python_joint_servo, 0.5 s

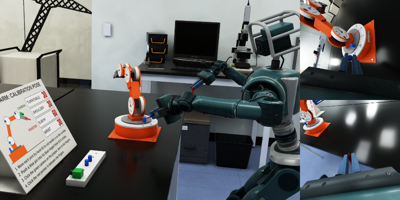R joints 39 64 -20 125 -96 64 1, 469 -206 129, 57 58 -58, 71 -70 1, 11. L joints 73 105 -74 116 -57 28 -110, 456 413 124, 80 -39 -45, -50 -2 -87, 12. Torso joints 347. Base. Camera -90 1782 546, 37 -90 -24, -92 -39 4
right.servo_j([0.675, 1.118, -0.354, 2.177, -1.684, 1.115, 0.011])
right.gripper.move(0.011)
left.servo_j([1.266, 1.834, -1.292, 2.017, -0.989, 0.494, -1.919])
left.gripper.move(0.012)
torso.move(0.347)
base.move(0.000, 0.000, 0.000)

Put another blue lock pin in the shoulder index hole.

right.servo_j([0.678, 1.117, -0.354, 2.176, -1.683, 1.117, 0.011])
right.gripper.move(0.000)
left.servo_j([0.948, 1.718, -0.954, 2.269, -2.066, 0.508, -1.006])
left.gripper.move(0.000)
